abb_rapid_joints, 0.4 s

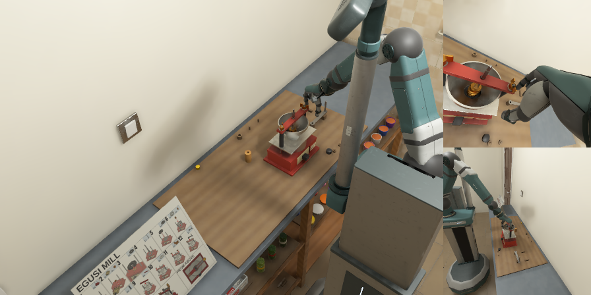R joints -67 25 118 0 0, 257 496 243, 0 0 -100, 40 92 0, 40, tips 16 8 124, 15 83 125, 6 43 74. Torso joints 739. Base. Camera -890 -193 1378, 48 52 -71, 67 -74 -8
MoveAbsJ [-66.7,25.2,118.0,-0.1,0.4], vmax, fine, tool0;
g_MoveTo 39.9;
Set_thumb [15.7,8.3,124.2];
Set_index [15.0,83.1,125.4];
Set_middle [6.4,43.3,74.0];
Set_torso [738.7];
Set_base [0.0,0.0,0.0];

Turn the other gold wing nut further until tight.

MoveAbsJ [-66.3,24.4,119.3,-0.6,0.1], vmax, fine, tool0;
g_MoveTo 40.6;
Set_thumb [15.6,8.6,124.2];
Set_index [15.4,84.8,125.4];
Set_middle [6.4,43.3,74.2];
